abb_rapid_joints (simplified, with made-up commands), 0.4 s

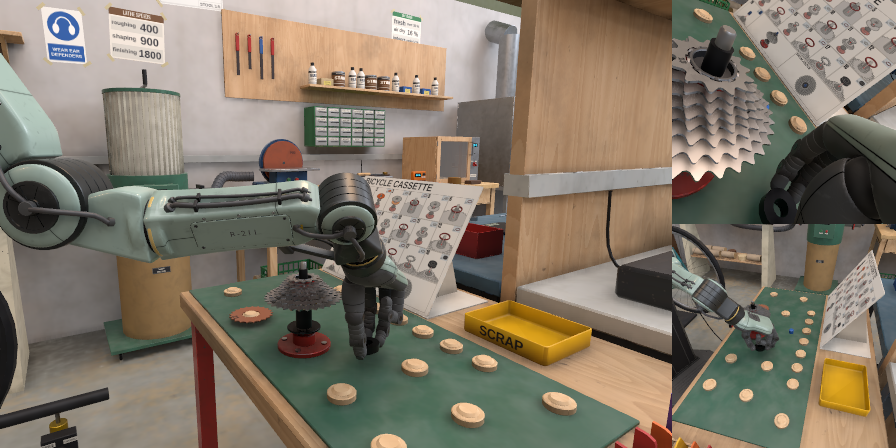R joints 13 25 70 33 -77 -63, 683 -23 37, 0 0 -100, 68 73 0, 32, tips 20 30 148, 31 82 150, 8 81 149, -14 50 69. Torso joints 780. Base. Camera 456 -625 340, 27 95 -18, 96 -28 0
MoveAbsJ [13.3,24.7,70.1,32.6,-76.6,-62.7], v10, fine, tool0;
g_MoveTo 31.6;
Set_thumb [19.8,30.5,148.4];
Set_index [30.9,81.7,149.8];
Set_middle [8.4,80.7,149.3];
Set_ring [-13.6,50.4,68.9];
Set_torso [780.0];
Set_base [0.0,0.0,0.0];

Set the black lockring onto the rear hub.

MoveAbsJ [13.8,28.9,75.5,35.1,-91.2,-66.9], v200, fine, tool0;
g_MoveTo 16.6;
Set_thumb [21.4,45.3,144.6];
Set_index [29.7,73.0,147.8];
Set_middle [8.2,74.2,147.3];
Set_ring [-13.6,50.6,68.1];
